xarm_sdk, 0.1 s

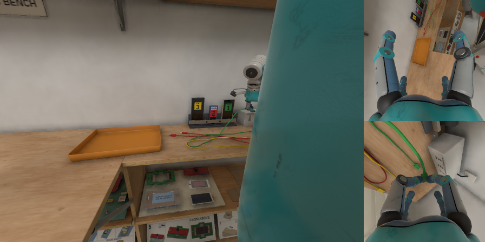R 139 -760 133, -10 -54 -84, -55 -67 49, 41, tips 0 -13 121, 14 0 122, 0 41 123, -41 0 123. L 343 41 443, 6 -83 -55, -100 -2 -9, 126, tips 0 73 123, 73 0 123, 0 -73 123, -73 0 123. Base. Head -57 20. Camera 126 -78 281, 51 -79 -34, -84 -54 0
right.set_servo_cartesian([139.3, -759.8, 133.5, 149.5, -13.2, -31.5])
right.set_gripper_position(278)
right.move_thumb(0.0, -13.3, 121.3)
right.move_index(14.3, 0.0, 121.9)
right.move_middle(0.0, 41.4, 122.8)
right.move_ring(-40.8, 0.0, 122.9)
left.set_servo_cartesian([342.9, 40.6, 442.7, -170.7, -56.1, -96.7])
left.set_gripper_position(850)
left.move_thumb(0.0, 72.7, 123.1)
left.move_index(72.8, 0.0, 123.1)
left.move_middle(0.0, -72.8, 123.1)
left.move_ring(-72.8, 0.0, 123.1)
base.move(0.0, 0.0, 0.0)
head.move(-57.3, 20.0)

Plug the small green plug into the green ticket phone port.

right.set_servo_cartesian([150.4, -760.9, 148.5, 151.8, -20.6, -36.7])
right.set_gripper_position(178)
right.move_thumb(0.0, -6.5, 117.8)
right.move_index(2.4, 0.0, 115.6)
right.move_middle(0.0, 41.7, 122.8)
right.move_ring(-41.1, 0.0, 123.0)
left.set_servo_cartesian([342.8, 40.7, 442.7, -170.6, -56.1, -96.8])
